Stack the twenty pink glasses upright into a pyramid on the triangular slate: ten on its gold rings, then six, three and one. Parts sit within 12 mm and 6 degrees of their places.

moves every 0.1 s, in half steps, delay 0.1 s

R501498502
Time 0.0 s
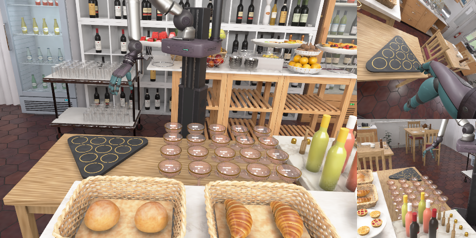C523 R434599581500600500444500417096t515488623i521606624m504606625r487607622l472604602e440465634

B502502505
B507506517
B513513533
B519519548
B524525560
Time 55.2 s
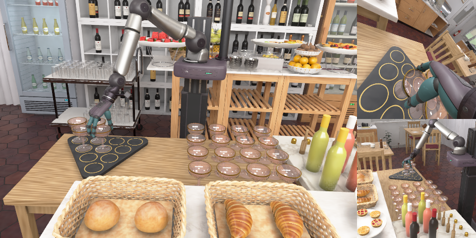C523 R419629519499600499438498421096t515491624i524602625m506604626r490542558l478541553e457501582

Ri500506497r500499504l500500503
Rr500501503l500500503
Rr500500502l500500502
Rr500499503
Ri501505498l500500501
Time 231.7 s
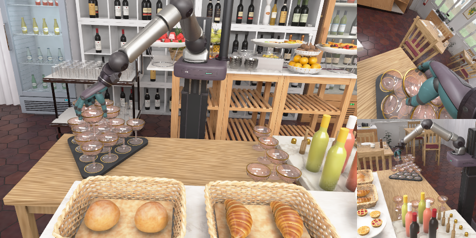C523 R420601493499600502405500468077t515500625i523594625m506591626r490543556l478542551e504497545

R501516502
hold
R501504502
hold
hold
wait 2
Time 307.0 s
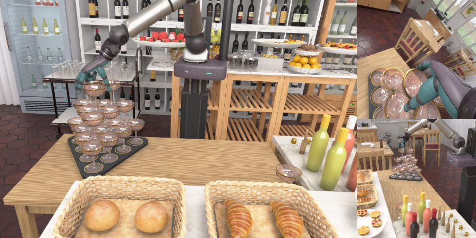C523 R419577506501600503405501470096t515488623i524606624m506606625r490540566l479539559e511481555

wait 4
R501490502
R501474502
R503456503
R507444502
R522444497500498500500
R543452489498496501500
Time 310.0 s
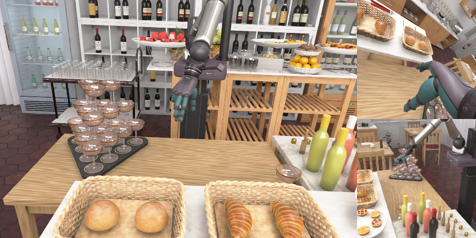C523 R515589479500600501453501412096t515488623i524606624m506606625r490540566l479539559e548475563

R631546467499462498500
R632544467499462498500
R632544467499464498500
R630544466498464501500
R630546466497466499500
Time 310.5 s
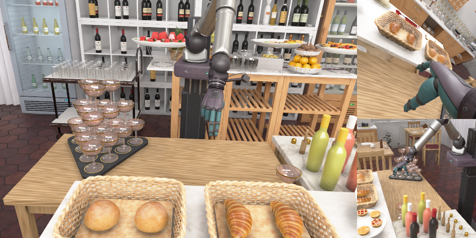C523 R544599470500600501481501402096t515488623i524606624m506606625r490540566l479539559e554483557

R630546466497466499500
R631546467499466498500
R630546466500468500500
R630546466500470500500
R630546466497472499500
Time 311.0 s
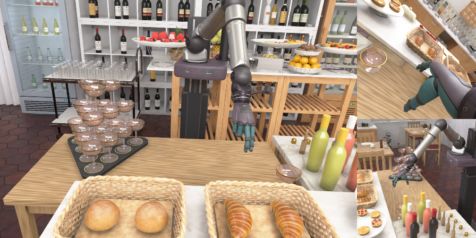C523 R568608463500600501502501400096t515488623i524606624m506606625r490540566l479539559e559492552

R629546468497472499500
R624544468497474499500
R615542471499478498500
R600538476499482498500
R578532481499488498500
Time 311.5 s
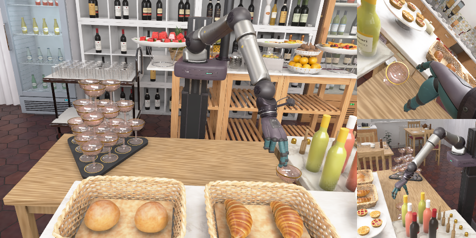C523 R595618456499600500521501402096t515488623i524606624m506606625r490540566l479539559e566508546

R557524487497492499500
R537516491
R520508497
hold
hold
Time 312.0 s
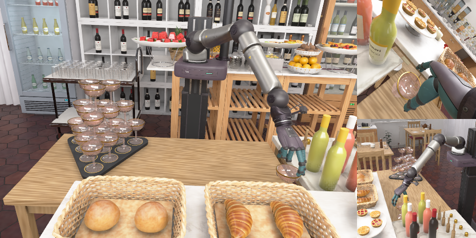C523 R607623453500600500527500404096t515488623i524606624m506606625r490540566l479539559e570519545

hold
hold
hold
R496498501
R494498502
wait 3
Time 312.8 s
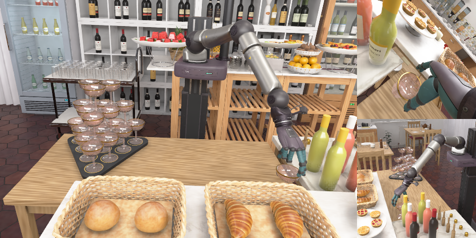C523 R607623452500600500527500404096t515488623i524606624m506606625r490540566l479539559e569519545

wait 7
R499512503
R499528503
R499542503
R499542503
R499536503
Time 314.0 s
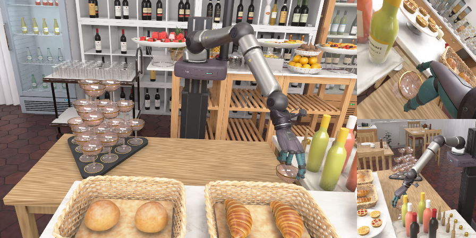C523 R607628452500600500527500404096t515488623i524606624m506606625r490540566l479539559e570523544

R499528503
hold
hold
R499500503
hold
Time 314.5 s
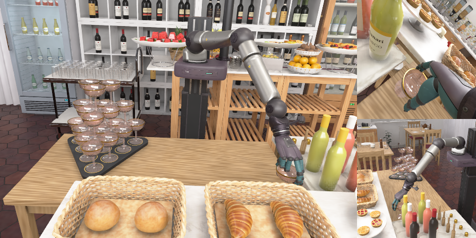C523 R607633453500600500527500404096t515488623i524606624m506606625r490540566l479539559e570526543

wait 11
Rt500506502i500495502m500496500
Rt500510502i500490502m500495500
Rt500508501i500492501m500495500
Rt500503500i500497500m500495500
Rt500497500i500504500m500495500
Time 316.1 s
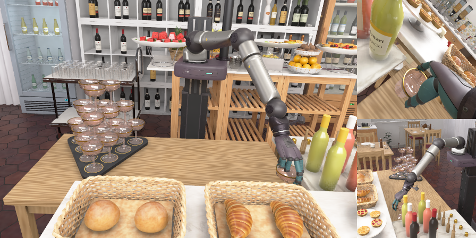C523 R607633453500600500527500404088t515496625i524598626m506601625r490540566l479539559e570526543

Rm500495500
Rm500495500
Ri500501500m500495500
Rm500495500
Rm500495500
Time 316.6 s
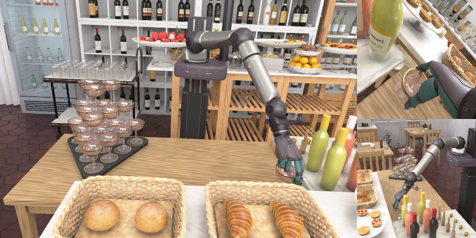C523 R607633453500600500527500404091t515492624i524603625m506593625r490540566l479539559e570526543

Rt500503501m500499500
Rt500512503i499496501m500496500r500501498l500501499
Rt500521503i499492502m500492499r500500497l500500497
Rt501522503i499491502m500490499r500500497l501500497
Rr500500497l501501497
R489490506r500500497l501501497
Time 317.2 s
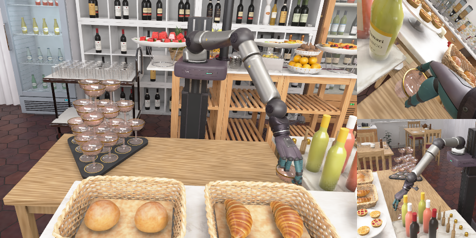C523 R607633453500600500527500404086t515496625i524601626m506592625r490540563l479539557e570526543

R480478509r500500497
R459462516500502500500r500500497l500500498
R440450523500506500500
R418440531500510500500r499501498l500501498
R400434537500512500500
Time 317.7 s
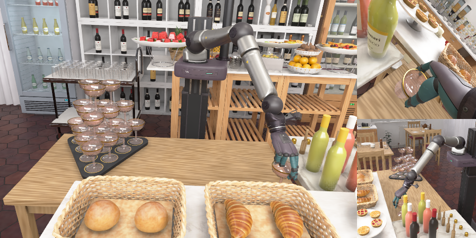C523 R602629454500600500526500403085t515495625i524600626m506591625r491540559l479540553e568519544

R387430541500516500500
R380430544500516500500t500519503r500501498l500501499
R378430546503518501500
R376430545503520501500
R377432547502520499500t500521503i500493502r500502499
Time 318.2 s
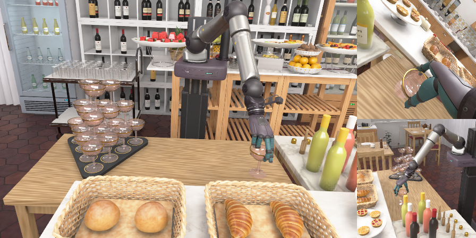C523 R577614463500600500515500401087t515493625i524600626m506591625r490542556l478542551e558495549

R376432545500522500500
R375434548500522500500
R376434545500522500500
R374434546500522500500
R374434546500524500500
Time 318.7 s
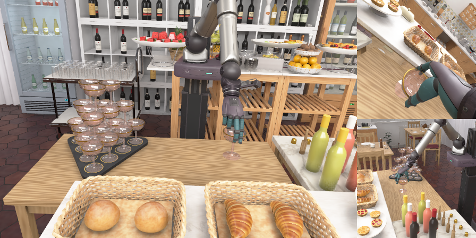C523 R555602471500600499501499400085t515496625i524600626m506592625r490543556l478542551e549483555

R374434546501524502500
R377434547503524501500
R377434547502524499500
R374434546500526500500
R372434546500526500500
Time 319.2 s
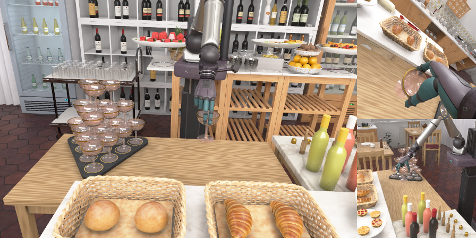C523 R530589480500600500484500401085t515496625i524600626m506592625r490543556l478542551e538471565

R374436546500526500500
R374436546500526500500
R374436546500526500500
R373434544500526500500
R374434546500524500500
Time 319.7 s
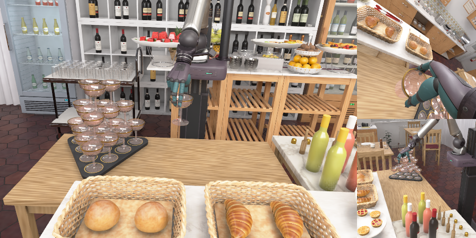C523 R502575490500600499465500406085t515496625i524600626m506592625r490543556l478542551e527461579

R376436545501524502500
R376436545501524502500t501518503i499493502m500490500
R376434545501524502500
R375434543500524500500
R373434544500524500500
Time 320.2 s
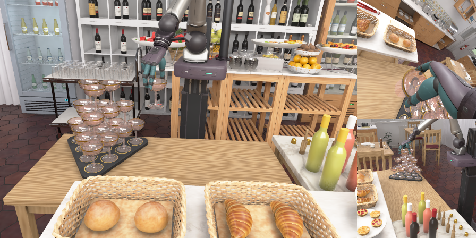C523 R479564498500600500451500413086t515495625i524601626m506592626r490543556l478542551e522458586

R373434544500522500500
R375432543500522500500
R377430543500520500500t499518502i499492502
R376434545500520500500
R374440546500518500500
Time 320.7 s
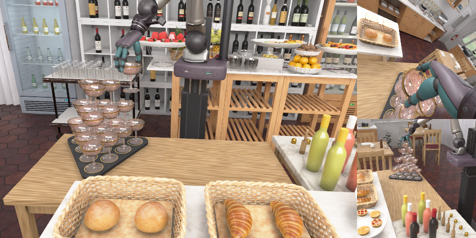C523 R454550506500600500438500422086t515496625i524601626m506593626r490543556l478542551e516457592

R375452548500518500500
R375464550500516500500
R387480547500514500500
R402496542501512502500
R428510531
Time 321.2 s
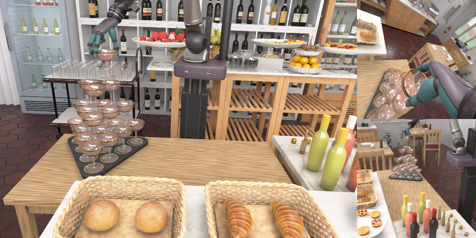C523 R429541516501600500429500430084t514497625i524600626m506592626r490543556l478542551e508458592

R455520522
R477518512
hold
hold
hold
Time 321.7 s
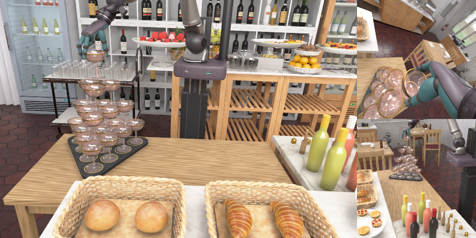C523 R419545520500600500426500432084t514497625i524600626m506592626r490543556l478542551e503460590

hold
hold
hold
R505498502
hold
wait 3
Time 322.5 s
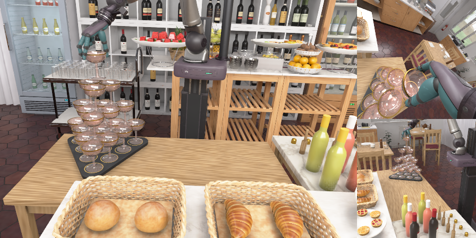C523 R419545520500600500426500432084t514497625i524600626m506592626r490543556l478542551e503460590

R501506502
R501514502501500502500
R501522502
R501524502
R501522504501500502500
R501518504
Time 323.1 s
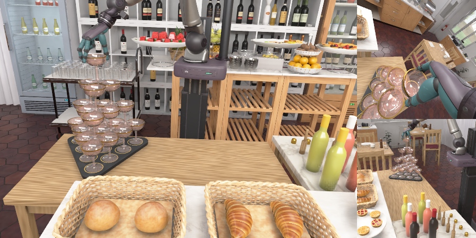C523 R419549520499600501426499432084t514497625i524600626m506592626r490543556l478542551e503461589

hold
hold
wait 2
Rt500508502i500496501m500495500
Rt500501500i500499500m500499500
Rt500499500i500502500m500502500
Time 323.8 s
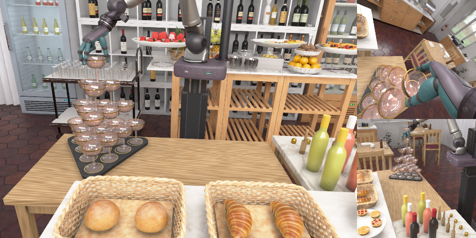C523 R419550520498600501426499432085t514496625i524600626m506592626r490543556l478542551e502461589

Rt500499500m500505500
Rt501497499i500502499m500514499r500499502l500499501
Rt501496499i500503499m500514499r500496503l501497503
R501500502t501496498i500503499m500508499r500499505l500498505
Rt500497499r500499503l500499503
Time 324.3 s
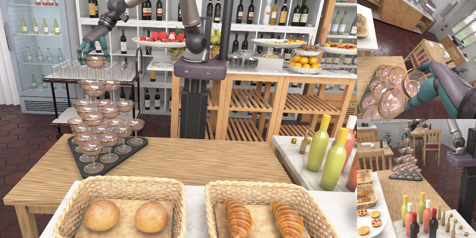C523 R419550520498600501426499432096t515491624i524603625m506605625r490541557l478540552e502461589

Rr500501505l500500502
Ri500501500l501500502
hold
Rr500500502l500500502
Rl500500502
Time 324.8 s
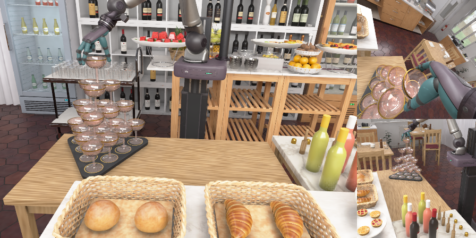C523 R419550520498600501426499432096t515488623i524606624m506607625r490541564l479539557e502461588

Rr500499501
Rr500499501l500500501
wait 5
R501490502
R501474502
R503456503
R506440504
R515436514499500498500
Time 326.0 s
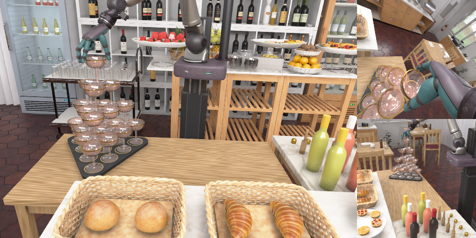C523 R419547520498600501426499432096t515488623i524606624m506607625r490540566l478539559e503460589

R529440528
R548452547
R570464567
R584476579
R591486587499500498500
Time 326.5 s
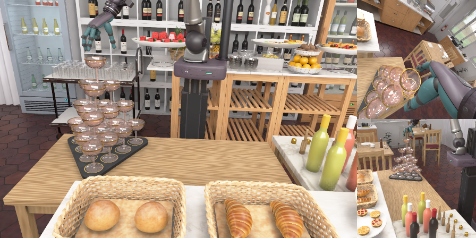C523 R427536528499600500426499432096t515488623i524606624m506607625r490540566l478539559e514454601

R588492584
R579496576
R566498562
R549500549
R532500531
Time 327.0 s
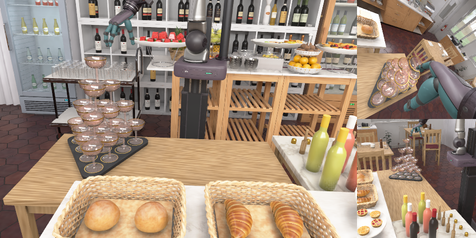C523 R444535543499600500426499432096t515488623i524606624m506607625r490540566l478539559e526452618

R517500518499500498500
hold
hold
hold
hold
